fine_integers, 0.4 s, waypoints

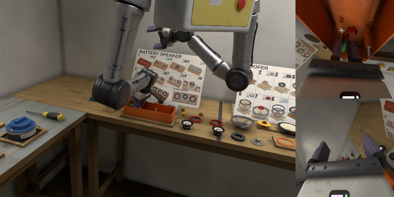R 410 -71 362, 83 52 -21, 12 -54 -83, 94. L 302 58 49, 35 3 -94, -38 92 -11, 22. Base. Camera -627 608 519, 78 -51 -37, -52 -85 7
41008,-7075,36214,-18755,4450,-10977,9400,30155,5796,4923,-5698,27228,-596,2183,0,0,0

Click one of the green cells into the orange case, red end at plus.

40996,-7097,36203,-18757,4448,-10974,9400,30865,5846,2894,-5691,27225,-612,2183,2,-2,3
